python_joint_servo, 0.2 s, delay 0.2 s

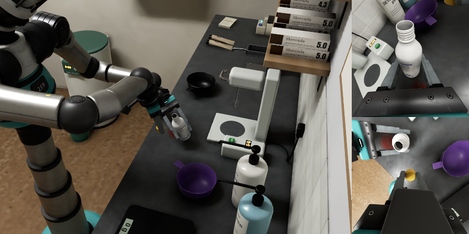R joints 88 0 -102 86 -99 65 -131, 390 155 156, 15 21 -97, 65 -76 -7, 27. L joints -7 35 3 99 72 -46 110, 447 242 72, 69 -47 -55, -70 -62 -36, 45. Torso joints 407. Camera 714 -660 939, -24 73 -64, 95 31 0
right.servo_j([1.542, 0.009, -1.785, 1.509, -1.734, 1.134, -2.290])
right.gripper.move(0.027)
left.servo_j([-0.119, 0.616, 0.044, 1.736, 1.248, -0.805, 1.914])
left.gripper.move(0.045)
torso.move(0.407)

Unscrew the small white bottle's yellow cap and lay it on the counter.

right.servo_j([1.440, 0.057, -1.899, 1.497, -1.725, 1.161, -2.347])
right.gripper.move(0.000)
left.servo_j([-0.120, 0.616, 0.045, 1.737, 1.248, -0.805, 1.914])
left.gripper.move(0.035)
